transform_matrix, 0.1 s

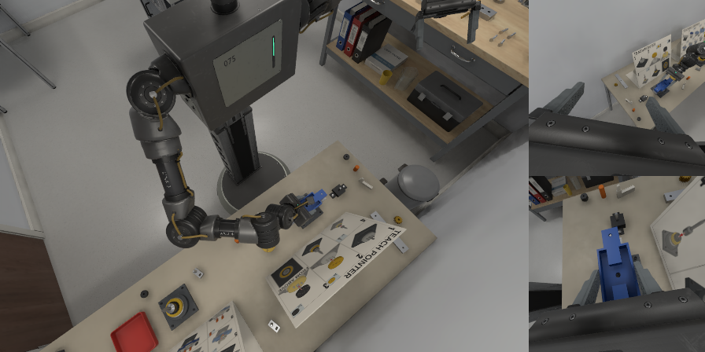R 455 -34 929, 4 66 -75, 100 -6 0, 59. L 420 448 1351, 67 -52 -53, -70 -69 -20, 110. Base. Camera 579 -297 1837, -33 22 -92, 64 77 -4
right matrix: 0.044 0.998 0.039 0.455 0.751 -0.059 0.658 -0.034 0.659 0.000 -0.752 0.929; gripper: 0.059
left matrix: 0.263 -0.696 0.668 0.420 -0.507 -0.689 -0.518 0.448 0.821 -0.202 -0.534 1.351; gripper: 0.110
base: 0.000 0.000 0.000

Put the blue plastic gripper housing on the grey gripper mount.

right matrix: 0.044 0.998 0.040 0.455 0.750 -0.060 0.658 -0.034 0.660 0.001 -0.752 0.924; gripper: 0.049
base: 0.000 0.000 -0.001
